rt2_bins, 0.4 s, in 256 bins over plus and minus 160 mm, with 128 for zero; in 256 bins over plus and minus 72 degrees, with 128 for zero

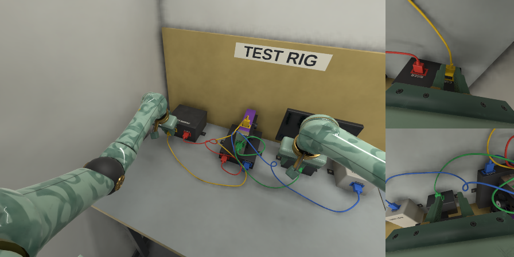R 614 -92 118, 36 0 -93, 1 100 1, 36. L 634 386 53, 36 0 -93, -2 100 0, 20. Base. Head 25 41. Camera 137 36 598, 68 32 -66, 43 -90 0

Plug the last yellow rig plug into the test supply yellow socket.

0 128 128 128 128 128 128 172 133 129 126 128 128 128 255 128 128 128 128 128
